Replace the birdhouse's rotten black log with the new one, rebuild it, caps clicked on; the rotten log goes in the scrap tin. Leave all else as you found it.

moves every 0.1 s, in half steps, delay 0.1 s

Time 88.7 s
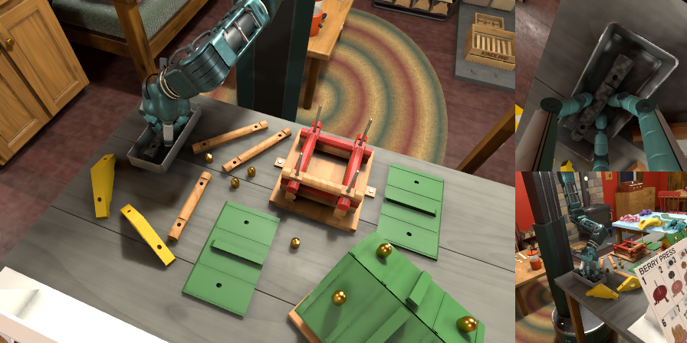C555 R451640375480598507592522468025t500477652i516510651m483510651e509574422

Rt500501500i500499500m500499500
Rt500499500i501500500m499500500
Rt500499500i502501500m498501500
Rt500499499i502501500
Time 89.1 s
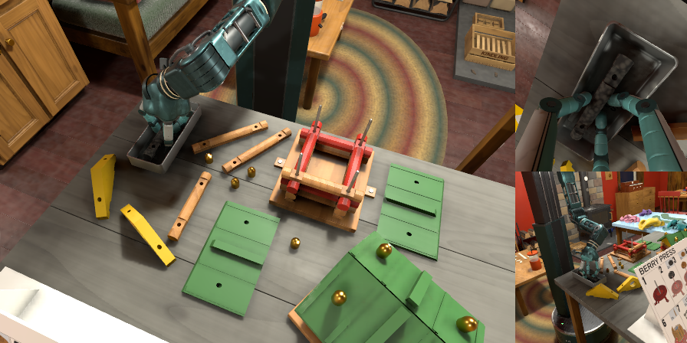C555 R451640375480598507592522468027t500474653i517510651m483510651e509574422

Rt500498499i503502500m497502500
Rt500497499i504502500m496502500
Rt500497500
Rt500499500i504502500m497502500
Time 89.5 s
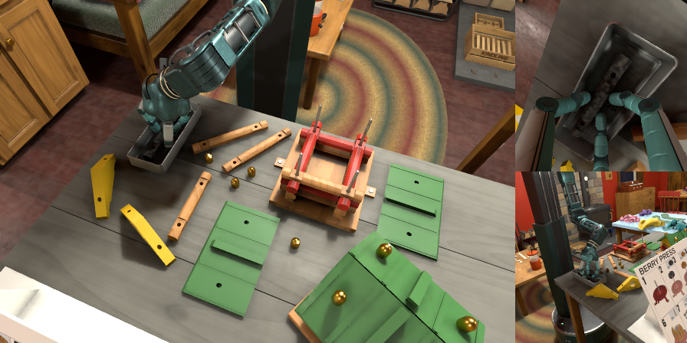C555 R451640375480598507592522468032t500472652i520511651m480512651e509574422

Ri504502501m497502501
R500494500
R500472500m498501501
R501454496
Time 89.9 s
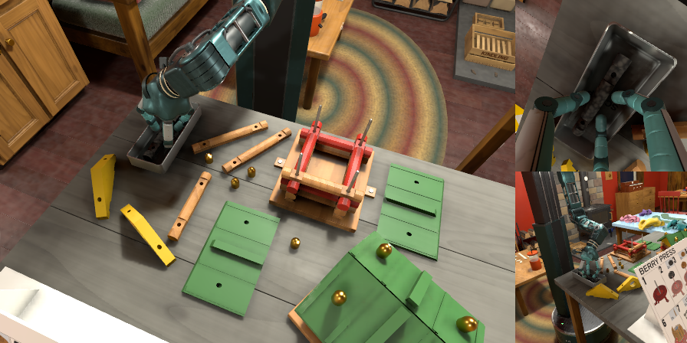C555 R451639375480598507592522468039t500471652i524514652m476514652e509574423

R507450485500498497500i501501500
R519460464499496494500m499501500
R537474429498492490500
R551486399499490486500
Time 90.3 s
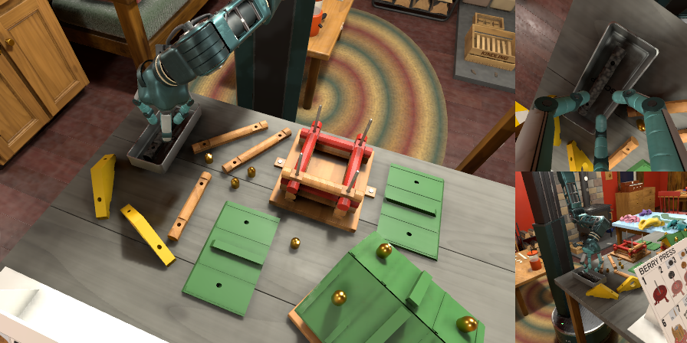C555 R454629370482598506593519470041t500471652i525514652m475514652e509574422

R558498384498490483500
R559506383495488483500
R558512384495488483500
R552514395494490485500
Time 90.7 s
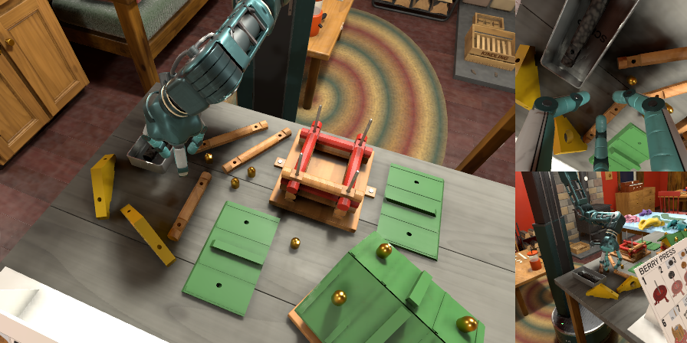C555 R465628346492600503597508478041t500471652i525515652m475515652e507568406

R540512416494492488500
R527510445496494492500
R511506473
hold
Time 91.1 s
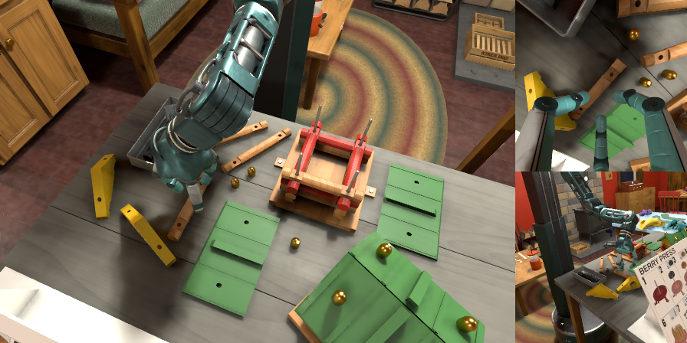C555 R472630331499600500598501482042t500471652i525515652m475515652e506560390

hold
hold
hold
hold
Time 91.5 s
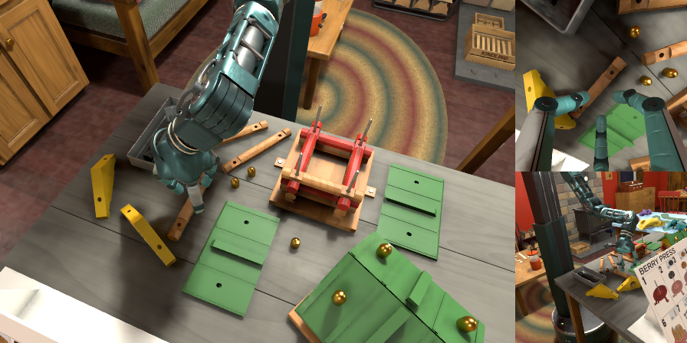C555 R473630330500600500598500483042t500471652i525515652m475515652e506559390

R498504499
hold
hold
R500520497t500497500i502501500m498501500
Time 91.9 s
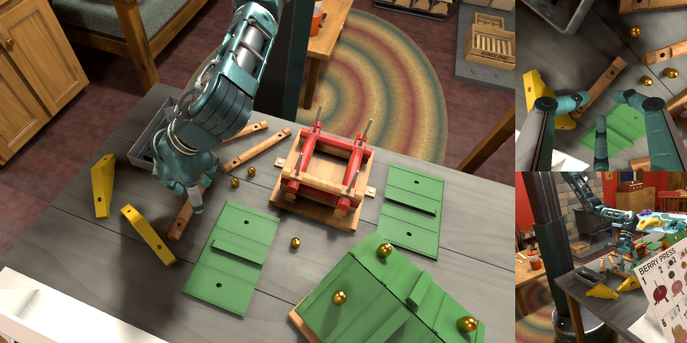C555 R472631330500600500598500483042t500471652i525515652m475515652e506559390

R501540496501498498500t500492500i506504500m494504500
R500548497
R500542497
R498534499
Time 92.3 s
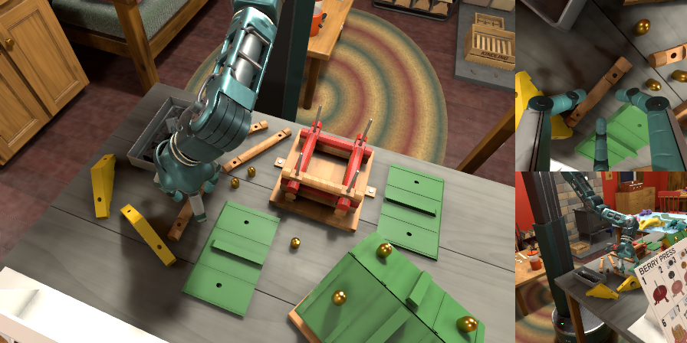C555 R472638330501600501599500484054t500464652i530517652m470517652e505557386

R501524498
R500514500
hold
hold
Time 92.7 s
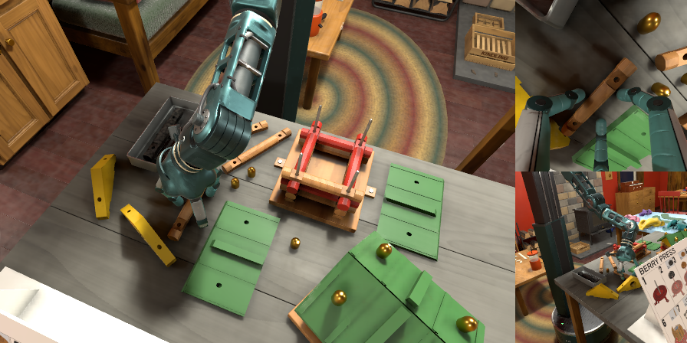C555 R472641330501600500599500484056t500463652i531518652m469518652e504554383

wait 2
Rt500502500i498499500m502499500
Rt500507500i493496500m507496500
Rt500511500i490494500m510494500
Rt500511500i490494500m510494500
Rt500511500i490494500m510494500
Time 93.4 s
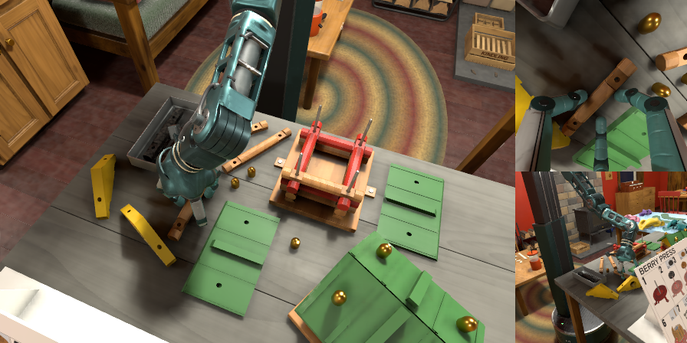C555 R472641330501600500599500484044t500469652i526515652m474515652e504554383

Rt500501500i498499499m502499499
Rt500503498i495497497m505497497
Rt500506496i492495495m507496495
R501500498t500507497i491495496m508495496
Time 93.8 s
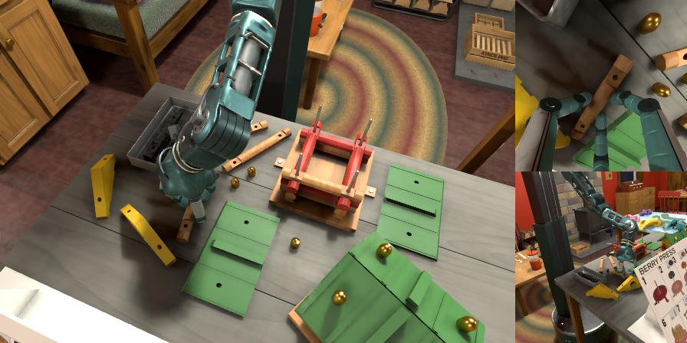C555 R472641330501600500599500484030t500475652i520511652m481511651e504554383

R501478498499498502500t500507498
R507454501499496502500
R524434509497490500500t500508497m504497499
R540424514496482502500t500508497m505497498
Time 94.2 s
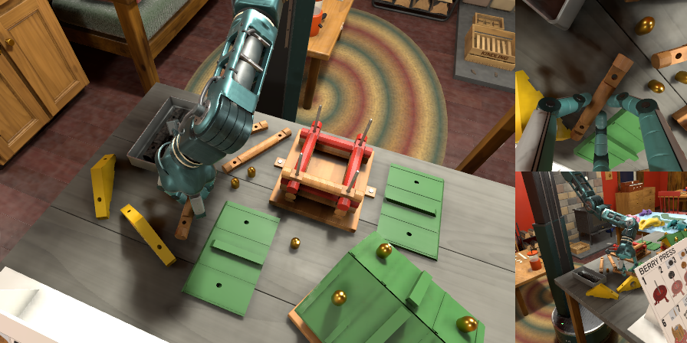C555 R473636330500600500599500485024t500475652i515509650m485509649e505558388

R560422525495472503500
R577422532492464504500
R591430540492458504500
R596438544492452504500
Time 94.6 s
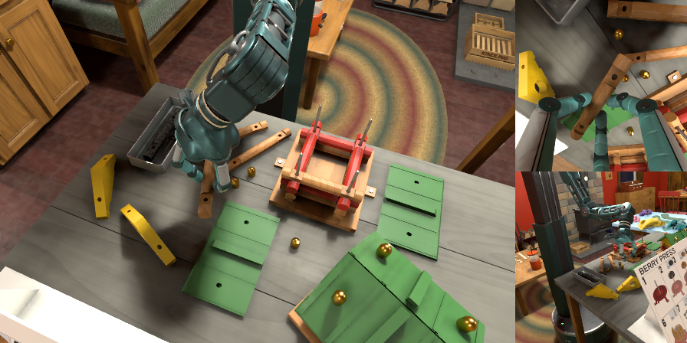C555 R485620334498600495600502503023t500475652i515509650m485509650e513568403

R600446548493448505500
R603452550495446503500
R605462554497444503500
R607468556500442503500
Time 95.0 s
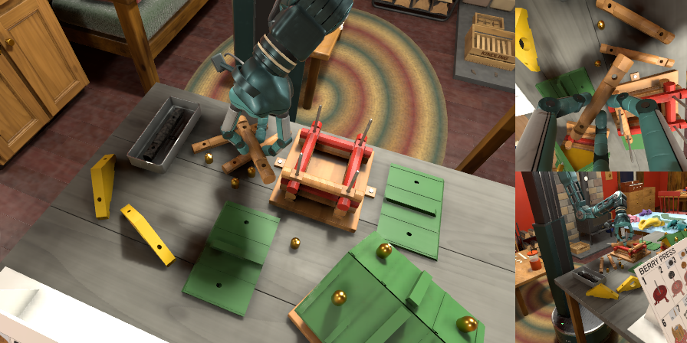C555 R505607343497599488592507538023t500475652i515509650m485509650e519573419

R607476558503440505500
R606484560506438505500
R602496562509440505500
R597506561510442503500
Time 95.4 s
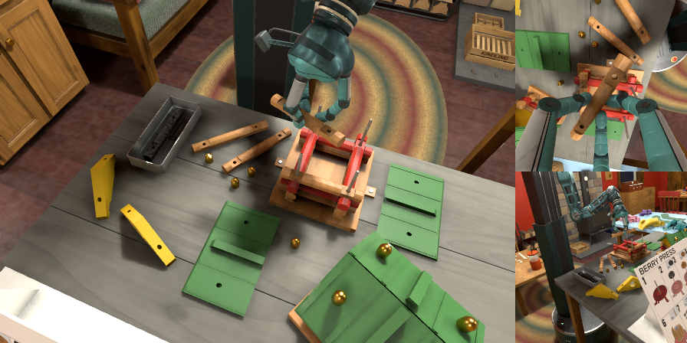C555 R528601355498599489568509573023t500475652i515509650m485509650e521575430

R578516550510452503500
R554524536506466502500
R529522518504482501500
R511512506
